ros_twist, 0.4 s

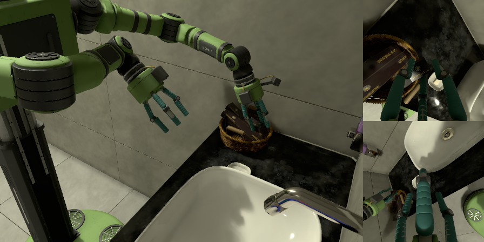R 442 143 243, 75 5 -66, -10 -98 -19, 66. L 587 433 124, 49 -1 -87, 83 -31 47, 43. Camera 789 -384 672, -44 70 -56, 84 54 2

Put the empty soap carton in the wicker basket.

right_twist: {linear: {x: 0.000, y: 0.000, z: 0.000}, angular: {x: 0.00, y: 0.00, z: 0.00}}
right_gripper: {position: 0.066}
left_twist: {linear: {x: -0.018, y: 0.067, z: -0.028}, angular: {x: 0.23, y: 0.32, z: 0.04}}
left_gripper: {position: 0.038}
